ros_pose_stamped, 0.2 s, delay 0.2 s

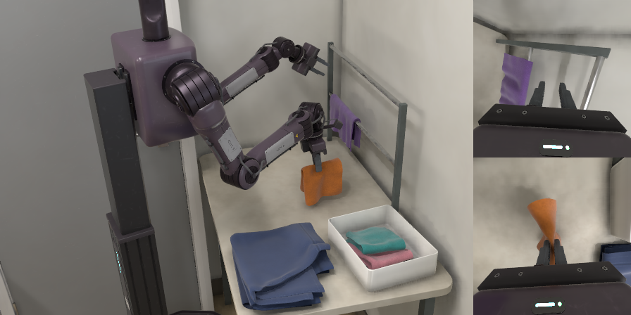R 540 -53 145, 12 -3 -99, -25 -97 0, 8. L 764 261 360, 83 -1 -56, 56 0 83, 29. Base. Camera -344 -1450 1081, 34 81 -47, 91 -42 -7
right_pose: {position: {x: 0.5399, y: -0.0530, z: 0.1453}, orientation: {x: 0.990, y: -0.124, z: 0.060, w: 0.008}}
right_gripper: {position: 0.0085}
left_pose: {position: {x: 0.7640, y: 0.2613, z: 0.3605}, orientation: {x: 0.627, y: 0.623, z: 0.330, w: 0.332}}
left_gripper: {position: 0.0285}
base: {forward: 0.0000, left: 0.0000, turn_left: 0.000}

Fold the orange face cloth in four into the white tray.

right_pose: {position: {x: 0.5498, y: -0.0876, z: 0.1548}, orientation: {x: 0.990, y: -0.114, z: 0.077, w: 0.008}}
right_gripper: {position: 0.0040}
left_pose: {position: {x: 0.7639, y: 0.2616, z: 0.3604}, orientation: {x: 0.627, y: 0.623, z: 0.330, w: 0.332}}
base: {forward: -0.0002, left: 0.0000, turn_left: 0.000}
